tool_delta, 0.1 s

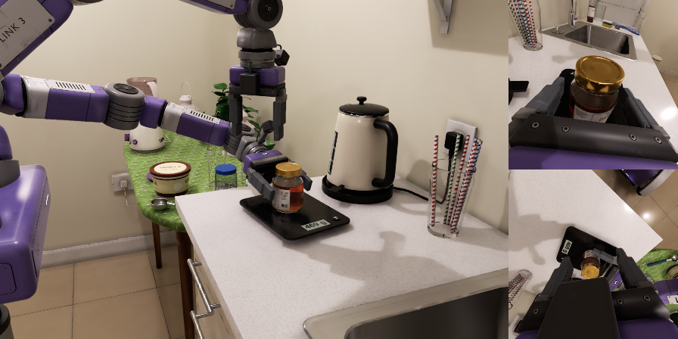R 6 230 831, 0 100 0, -92 1 39, 77. L 78 386 917, 52 27 -81, -84 -1 -54, 94. Camera 453, 0 35 94, 100 0 0

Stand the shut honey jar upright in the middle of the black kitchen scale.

R500500500 L507501461500500500500
